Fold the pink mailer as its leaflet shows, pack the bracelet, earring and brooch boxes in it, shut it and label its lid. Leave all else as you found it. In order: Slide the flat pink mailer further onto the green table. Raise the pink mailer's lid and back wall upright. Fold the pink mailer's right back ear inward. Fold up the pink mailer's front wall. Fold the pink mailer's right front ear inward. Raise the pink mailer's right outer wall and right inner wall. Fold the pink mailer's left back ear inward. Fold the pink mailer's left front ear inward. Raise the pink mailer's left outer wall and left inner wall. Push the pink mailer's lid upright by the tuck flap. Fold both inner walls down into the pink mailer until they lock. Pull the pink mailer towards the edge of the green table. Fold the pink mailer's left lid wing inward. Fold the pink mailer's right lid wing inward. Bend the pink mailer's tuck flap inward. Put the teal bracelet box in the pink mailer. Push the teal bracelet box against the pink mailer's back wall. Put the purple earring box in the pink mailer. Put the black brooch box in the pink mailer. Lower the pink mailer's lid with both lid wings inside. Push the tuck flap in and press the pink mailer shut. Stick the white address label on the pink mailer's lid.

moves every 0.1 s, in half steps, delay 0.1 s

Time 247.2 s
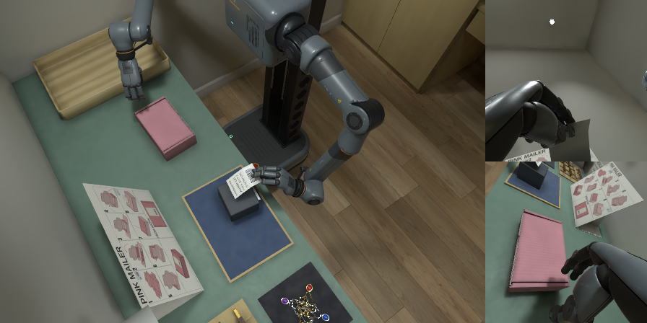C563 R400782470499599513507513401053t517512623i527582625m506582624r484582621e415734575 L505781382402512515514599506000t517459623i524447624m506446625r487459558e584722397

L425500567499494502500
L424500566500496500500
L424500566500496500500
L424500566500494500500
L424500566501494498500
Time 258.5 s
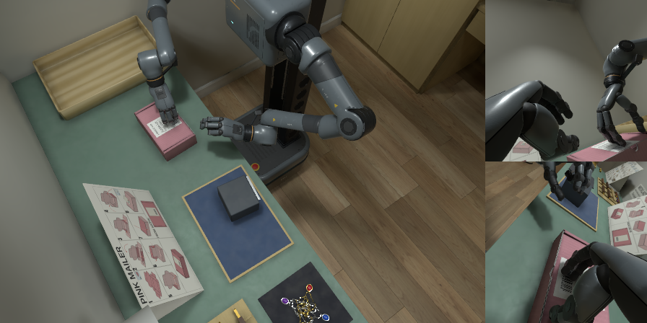C563 R426799456494599514535515408052t517512623i527580625m506581624r484582621e416747560 L465786430411541520545587522028t517475623i526431624m506431624r487459566e582732398

R498484503503500499500t500493501i501513500m500513501r499507500 Lt500509500i501491500m500491500
R494456506500500500500t500487501i502520499m500520500r499512500 Lt500514500i501486500m500486500
R472442520497506501500t500484500i502516499m500518499r499514500 Lt500517500i502484500m500484500
R450448542497510498500t500484498m500513499r499513500 Lt500518500i502483500m500483500
R435454559495514497500t500488498i501506499m500507500r499513500 Lt500518500i502484500m500483500
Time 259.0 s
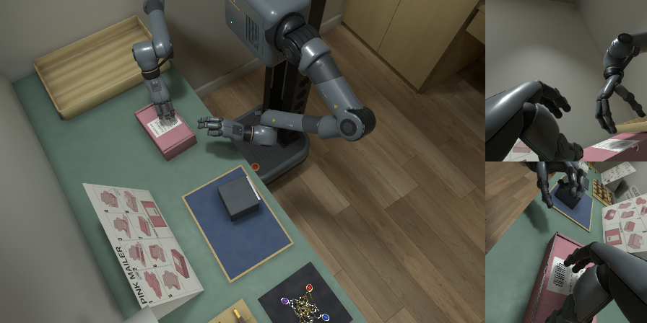C563 R420788461495599513532514406093t517494623i529602624m506604625r483598621e414741567 L465786429411541520545587522066t517494624i527411625m506412625r487459566e582732398

R426456566495516497500m500503500e507448571 Lt500517499i502484499m500483500
R424458566495516497500e511444569 Lt500512498i501488499m500487500
R429462561495514497500
R458476536498508499500 Lt500503499
R487492511
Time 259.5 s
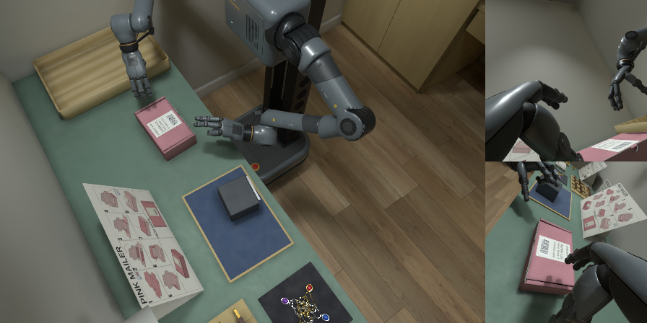C563 R403778477499600508520508402096t517487622i529606623m506607625r482607621e417729583 L465786430411541520545587522096t517512622i529395624m506393625r487459566e581732398

hold
hold
hold
hold
L502498501
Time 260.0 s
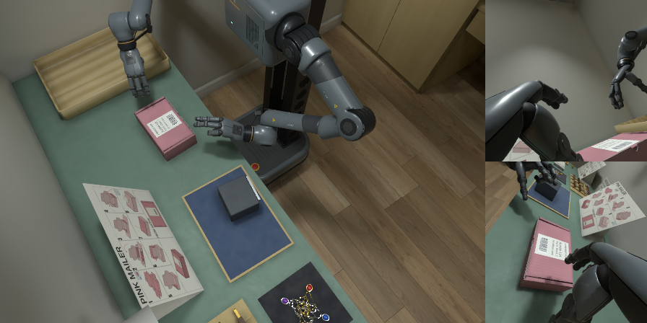C563 R403778477498600509520509402096t517487622i529606623m506607625r482607621e417729583 L465786429411541520545587522096t517513622i529396624m506393625r487459566e582732398

R500500500 L503498502
hold
hold
hold
hold
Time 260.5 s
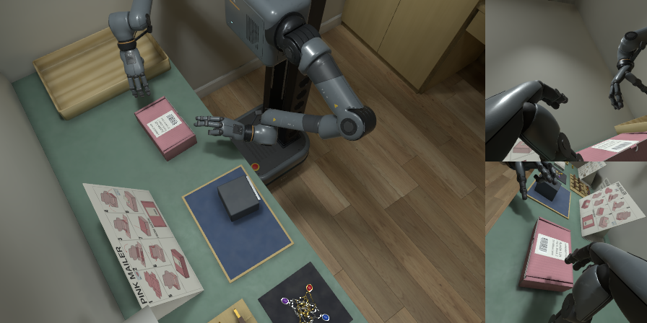C563 R403778477498600509520509402096t517487622i529606623m506607625r482607621e417729583 L466785430411541520545587522096t517513622i529396624m506393625r487459566e582731398

hold
hold
hold
hold
hold
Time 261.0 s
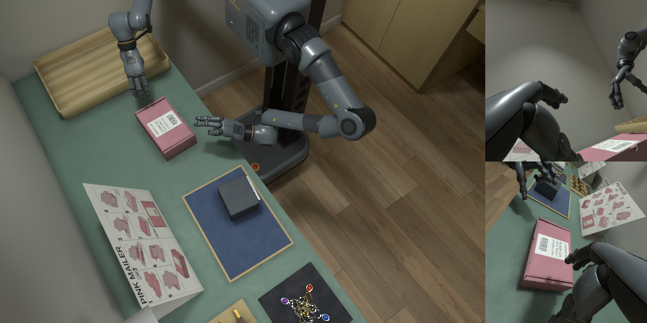C563 R403778477498600509520509402096t517487622i529606623m506607625r482607621e417729583 L466785430411541520545587522096t517513622i529396624m506393625r487459566e582731398

hold
hold
hold
hold
hold
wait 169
done
